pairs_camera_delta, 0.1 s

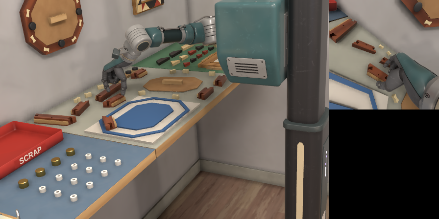R -175 -68 1614, 4 92 40, -85 -18 50, 31, tips 15 15 125, 15 79 125, 6 43 74, -10 40 66, -21 39 60. Base. Camera 577, -9 -92 -38

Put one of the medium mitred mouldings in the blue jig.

position x=+0 y=+0 z=+4 rotation rx=+0.1 ry=+0.9 rz=+0.1 grip=+1 thumb thumb_x=+0 thumb_y=+0 thumb_z=+0 index index_x=+0 index_y=+0 index_z=+0 middle middle_x=+0 middle_y=+0 middle_z=+0 ring ring_x=+0 ring_y=+0 ring_z=-1 little little_x=+0 little_y=+0 little_z=+0 | base forward=+0 left=+0 turn_left=+0.0
